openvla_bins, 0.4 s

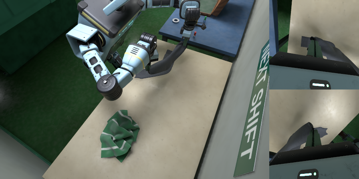R 79 -129 1001, 5 56 82, -98 19 -7, 3. L 338 -309 1111, 5 57 82, -38 77 -51, 2. Base. Camera 1730, -5 -57 -82

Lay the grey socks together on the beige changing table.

125 138 152 126 129 128 2 124 138 151 128 128 128 1 128 128 128
